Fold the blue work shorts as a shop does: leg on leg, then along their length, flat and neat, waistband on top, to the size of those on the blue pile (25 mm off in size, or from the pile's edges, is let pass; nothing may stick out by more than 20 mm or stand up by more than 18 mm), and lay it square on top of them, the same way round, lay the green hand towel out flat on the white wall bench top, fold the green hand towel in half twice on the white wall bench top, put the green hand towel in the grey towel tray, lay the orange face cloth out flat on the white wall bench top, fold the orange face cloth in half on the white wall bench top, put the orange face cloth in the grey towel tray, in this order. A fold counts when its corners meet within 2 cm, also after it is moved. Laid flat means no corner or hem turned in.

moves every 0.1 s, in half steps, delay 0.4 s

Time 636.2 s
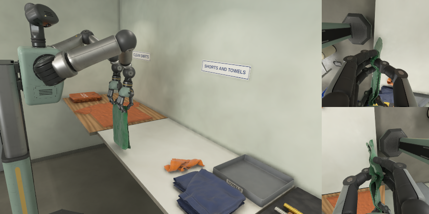C518 R447606559488599493417486446003t500494643i523504644m500514647r477507645e459503495 L425604593491599487584514553003t500506643i523495645m500486647r477496644e370500634

R493506495497500508500 L491502497492500505500
R495504496498500506500 L494502498495500502500
hold
R498500499 L500500500
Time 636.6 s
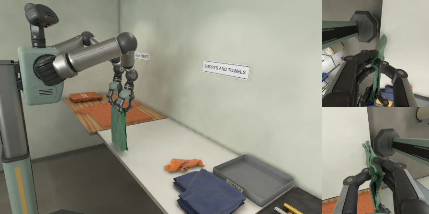C518 R445610557477597488419474447003t500494642i523504644m500515647r477507645e459506499 L423605591484596477583526550003t500506642i523495644m500486648r477496644e370503636

R502500501 L502500501499500502500
R505502504 L503502503
R507504505499500502500 L507504505
R509506505 L508506507499500502500
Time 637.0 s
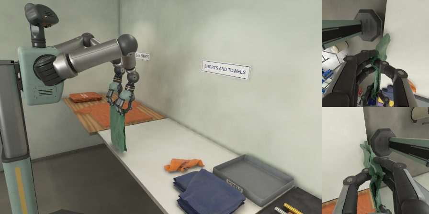C518 R445611557473595486420470447003t500494642i523504644m500515647r477507645e459507499 L422606591482595473582529549003t500506642i523495644m500486648r477496644e370504637

R510506508497500501500 L510506508
R510506508497500503500 L512508509499502504500
R514508509499500504500 L516510510
R517512511499500504500 L517510512497500501500
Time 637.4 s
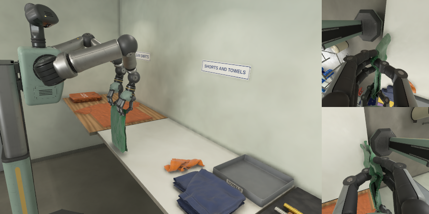C518 R446612558473595486421469447003t500494642i523504644m500515647r477507645e459508501 L424607592481594473582531549003t500506642i523495644m500486648r477496644e372505636

R519512511497500503500 L519512513497500503500
R519512513497500503500 L521514514499500504500
R521514514 L521514514499500504500
R521516514499500502500 L521514514
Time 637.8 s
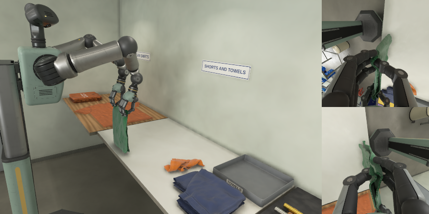C518 R449613560471594484421467448003t500494642i523504644m500515647r477507645e459510504 L427609594479594472581533548003t500506642i523495644m500486648r477496644e375507634

R521516514501500498500 L522516514501500498500
R519516513503500497500 L520518516501500496500
R519516513504500495500 L520516516504500495500
R519516513502500494500 L521516514504500495500
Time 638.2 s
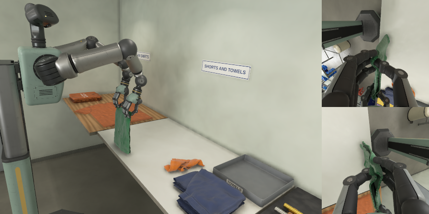C518 R454617563468593483422464448003t500494642i523504644m500515647r477507645e457513510 L432612597476592470580536547003t500506642i523495644m500486648r477496644e379510630

R519516513502500494500 L521518514504500495500
R521516514504500495500e498528516 L520518516e519528490
R521516514 L522516514501500496500
R521518512503500497500 L522518514504498495500
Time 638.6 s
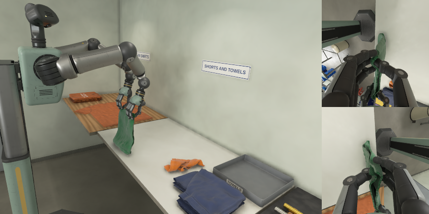C518 R460621567470594484422466448003t500494642i523504644m500515647r477507645e456517515 L438617601478593471581534547003t500506642i523495644m500486648r477496644e383514627

R521518514505500493500 L521518514505498493500
R517518512506502489500 L519518513505498491500
R517516512506502489500e503524503 L520516516506498489500
R519516511505500491500e502528505 L519516513508500490500e506528500
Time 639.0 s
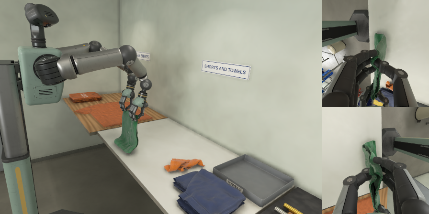C518 R464625570472595485421469447003t500494642i523504644m500515647r477507645e456520517 L443620604480594472582531548003t500506642i523495644m500486648r477496644e386518626

R521518512506500489500e499524508 L521518514508500490500
R521518514506500489500 L520520516505498491500
R519518513508500490500 L521518514505498491500
R519518511508500490500 L521516514506498489500
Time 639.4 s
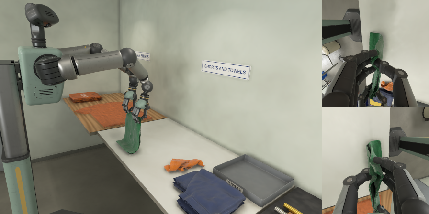C518 R470629573479597490419477447003t500494642i523503644m500515647r477507645e457525518 L449625608487596476583524550003t500506642i523495644m500486648r477496644e387522626

R519516511506500489500 L519516513509498488500
R519514513506500489500 L519516513509498488500
R517516512509500488500 L519516513507498488500
R519516511509500488500 L518516515507498488500
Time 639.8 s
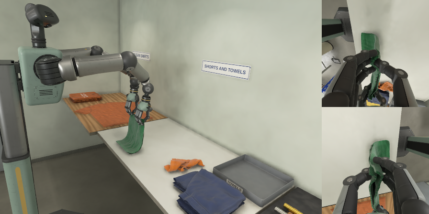C518 R475634577486599494417485446003t500494642i523503644m500514647r477507645e457528518 L454630611494598481584516552003t500506643i523495644m500486648r477496644e388526626

R517516511509500488500 L519516513509498488500
R516512510509500488500 L517514511508498490500
R514510509506502489500 L514512509505498491500e503524503
R512510509505502491500e501520504 L510510508505500491500e499528504
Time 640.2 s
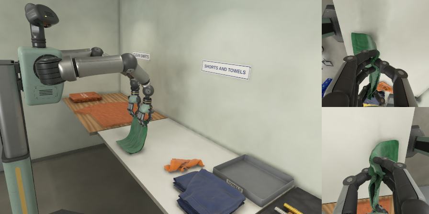C518 R479638580493600499417493445003t500494643i523503644m500514647r477507645e457530518 L458634614501599485584507554003t500506643i523495644m500486647r477496644e387528626

R508510507505500493500e502526501 L507508509505500493500e501516503
R507508505504500495500e503524499 L506506506505498493500
R508502503504500495500 L507502505t500491496
R504504499 L503504503503500497500
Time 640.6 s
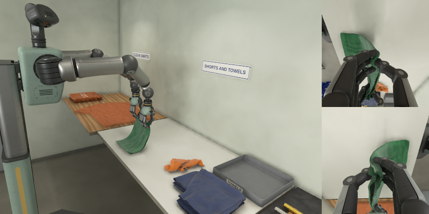C518 R484641582501600504416503446003t500493643i523503644m500514647r477507645e458531517 L463637617509599490583498555003t500507643i523495644m500486647r477496644e387531627

R502500501501500496500 L502502501
R500500500 L500502500501500498500
L497500501
hold
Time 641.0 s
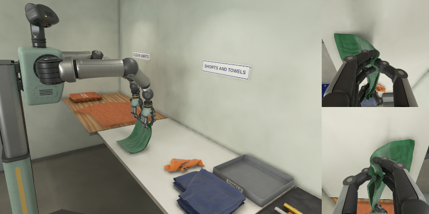C518 R486643584505600507416508446003t500493643i523503644m500514647r477507645e459535516 L465639619514599493583492555003t500507643i523495644m500486647r477496644e387533628

hold
hold
L496498499501500498500
R495500496501500498500 L495498496
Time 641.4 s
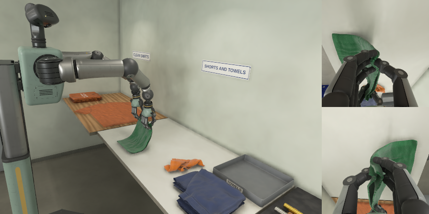C518 R487644584507599508416510446003t500493643i523503644m500514647r477507645e459535516 L466640619515599494583491555003t500507643i523495644m500486647r477496644e387534628

R493502495503500497500 L491500495503500497500
R491504495504500495500 L489502494504498495500
R492506493505500493500 L488504491504498495500
R488508491505500493500 L484506490506500494500
R487510489505500491500 L481510489509498493500
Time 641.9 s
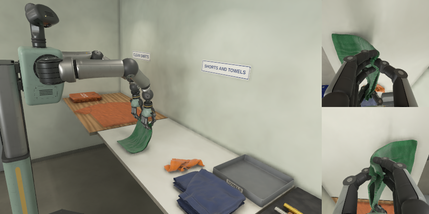C518 R486644584507599508416511446003t500493643i523503644m500514647r477507645e459535515 L466640619516599495583490555003t500507643i523495644m500486647r477496644e386533629

R483512488506500489500 L479510486508498490500
R482514485507500488500 L478510484509498488500
R481516487509500488500 L476510483510498489500
R481514487509500488500 L475512482510498489500
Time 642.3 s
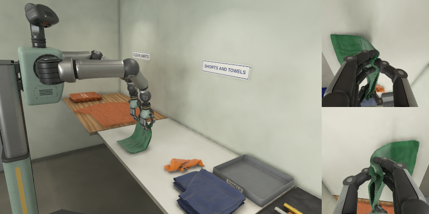C518 R485645583511599511417515447003t500493643i523503644m500514647r477507645e461535512 L464641618519598498582485555003t500507643i523495644m500486647r477496644e385533631

R480514484509500486500t500509496 L476514483509498488500
R478514484509500486500 L475516482509498488500
R478514484509500488500 L475514482510498489500
R478514484509500488500i500498500 L474514484510500489500
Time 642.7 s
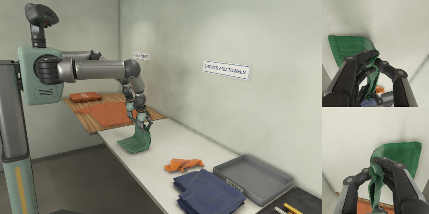C518 R482649581520597516418525448003t500493643i523503644m500514647r477507645e463536507 L460644615527596506579475555003t500507643i523495644m500486647r477496644e382533634

R478514486509500486500e504522482 L473514482509500488500e496520505
R478512486509500486500e504526482 L473514482509498488500e491532512
R478512486509500488500r500497499e502528482 L475516482509498486500e495532507
R479514486507500488500e503526486 L475516482511498487500e503528499
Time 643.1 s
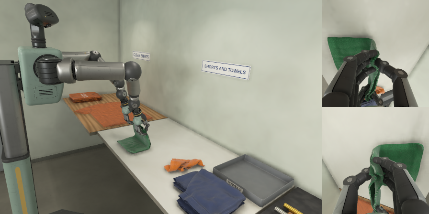C518 R477652577530593523422538450003t500493643i523503644m500514647r477507645e464539502 L454648611536592514575462554003t500507643i523495644m500486647r477496644e380535636

R480514484507500488500 L476516483510498489500e506524494
R478514484509500488500 L476518483508500490500
R478516486509500488500e501530485 L475518482508500490500e499532497
R479516486509500488500t500510495e499534485 L475518482510498491500e496544501
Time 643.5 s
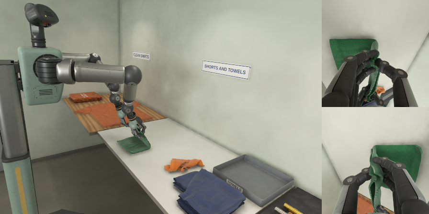C518 R473656574539588529426548453003t500493643i523502644m500514647r477506645e465544498 L449651607545587520571452552003t500507643i523495644m500486647r477496644e379541638

R479516486508500490500e499532485 L476518485510498491500e498542495
R481514487506500489500e498530487 L479518486508500490500
R481514487506500489500e496530488 L479518486508500490500
R483512489505500491500e497524490 L481514487507500492500
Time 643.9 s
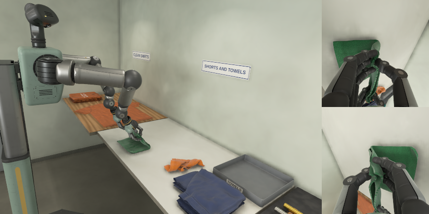C518 R469659571546583533430556456003t500493643i523502644m500514647r477506644e465548496 L445655604550583525567444549003t500507643i523496644m500487647r477496644e379545637

R486510491505500493500e498518493 L485512488506500494500
R488508491505500493500e499512497 L488510491506500496500
R491506495504500495500 L489508494504498495500
R492504497 L491506497
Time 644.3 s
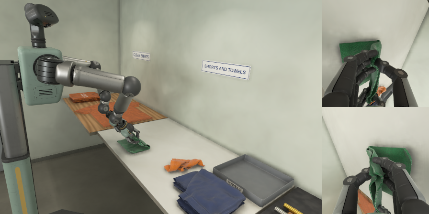C518 R465662568553577537435564460003t500493643i523502644m500514647r477506644e464556492 L440659601556576531562436545003t500507643i523496644m500487647r477496644e380554635

R494500498501500498500e498510495 L494502498
Re500510489
hold
hold
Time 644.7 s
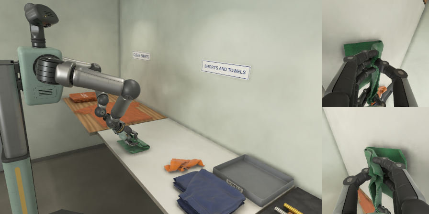C518 R464664567556573539437568462003t500493643i523502644m500514647r477506644e464558492 L438662599559573534559432543003t500507644i523496644m500487647r477496644e380558633

hold
hold
R498500499 L496500499
R498502499 L494502498502502501500
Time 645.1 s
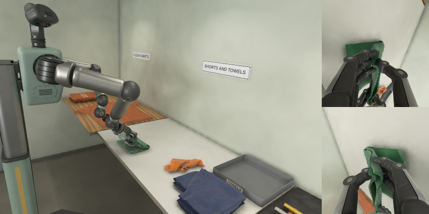C518 R463664567556573539438568461003t500493643i523502644m500514647r477506644e464559490 L438662599559573534559432543003t500507644i523496644m500487647r477496644e380558633

R498502499497500501500 L493504495501502503500
R497504497497502503500 L494506494499502504500
R497506497496502505500 L492508493498504506500
R499508497494502504500 L492510493497504508500
R501506498495502502500 L493510491497504508500
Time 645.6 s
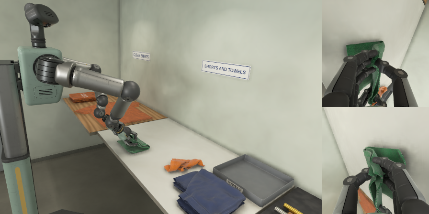C518 R463665567556573539438568461003t500493643i523502644m500514647r477506644e464560490 L437663599559573534560432542003t500507644i523496644m500487647r477497644e380558633

R499508497494500504500 L491510490497504508500e493510502
R498508499496500505500 L492510493498504506500e487516506
R498508499496502505500 L491512495498504506500e490514505
R498508499496504505500 L494512494499504508500
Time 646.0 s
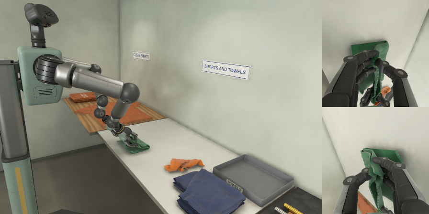C518 R463667566554577535435564460003t500493643i523502644m500514647r477506644e463562490 L436665597556577531565436542003t500507643i523496644m500487647r477497644e381558632

R501508498496504505500 L494512494497504508500
R501510498496502505500 L494512494497504509500
R499510497496502505500 L494510494497504508500
R500506500496502505500 L496508494497504508500
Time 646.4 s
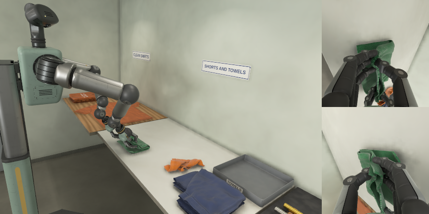C518 R463669566551580532432561458003t500493643i523502644m500514647r477506644e463563490 L435668596553580529569440541003t500507643i523496644m500487647r477497644e379560634

R500504500 L495508496498504506500
R500502500499502502500m500490496 L497504497499502504500
R498502499 L496504499499502504500r500501500
R498500499 L494502498497500508500t500495497i500499501m500508497r500498501
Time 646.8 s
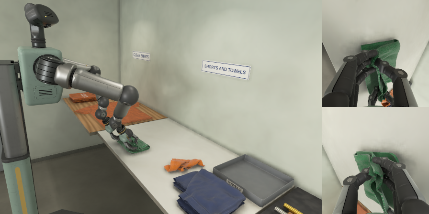C518 R464672566548583529429556458003t500493643i523502644m500514647r477506645e462565490 L434671594548584525574446540003t500507643i523495644m500486647r477497644e379561633

L492502497496500511500t500501500i500496502m500505499r500495502
L489502496493500514500t500509501i500491502m500499499r500489502
L487502495489500517500t500506502i500494502m500503499r500493502
L489500496492500516500t500508501i500492501m500499499r500493501
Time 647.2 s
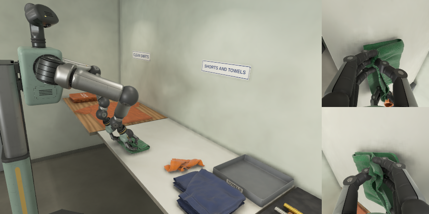C518 R464672566547583528428555458003t500493643i523502644m500514647r477506645e462566491 L434672594546586524576448539003t500507643i523495644m500486647r477497644e379561633

L493500495493500514500t500505501i500497501m500499500r500497501
L495500496493500512500t500508500i500495500m500496500r500495500
L494500498494500511500t500502500i500499500m500498500r500498500
L494498498495500509500t500503500i500496500m500496500r500496500
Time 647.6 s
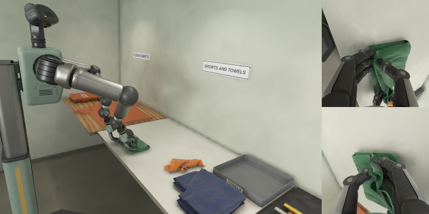C518 R464672566547583528428555458003t500493643i523502644m500514647r477506645e462566491 L431673593534592518582461542009t500514645i523488647m500487647r477488646e379560633

L494498498495500507500t500501500i500498500m500498500r500498500
L494498498497500508500t500504500i500495500m500495500r500495500
L494498498497500508500t500501500i500498500m500498500r500498500
L495498496498500506500t500504500i500496500m500496500r500496500
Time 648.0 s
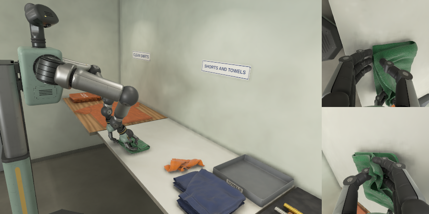C518 R464672566547583528428555458003t500493643i523502644m500514647r477506644e462566491 L430674592527595514585470544017t500519645i523484647m500484647r477484646e379559633

L492498497496500505500t500501500i500499500m500499500r500499500
L492498497t500504500i500496500m500496500r500496500
L494498498499500504500t500501500i500499500m500499500r500499500
Lt500504500i500496500m500496500r500496500
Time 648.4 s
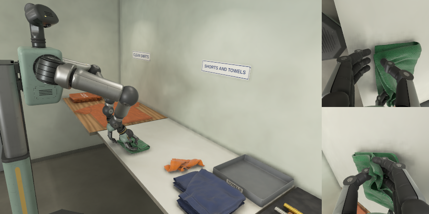C518 R464672566547583528428555458003t500493643i523502644m500514647r477506644e462566491 L429673591521597512586476544024t500521645i523480647m500480647r477480647e380559633

L496498499499500502500t500507500i500493500m500493500r500493500
L494500498t500510500i500490500m500490500r500490500
L494500498499500502500t500509500i500491500m500491500r500491500
L494498498
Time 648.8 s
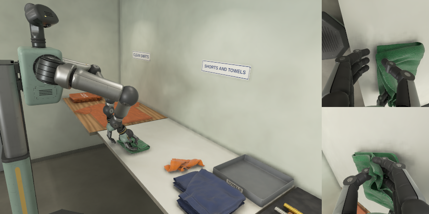C518 R464672566547583528428555458003t500493643i523502644m500514647r477506644e462566491 L428673591519598510587479545029t500524645i523478647m500478647r477478647e380559633

hold
L498498499m500499500r500499500
hold
hold
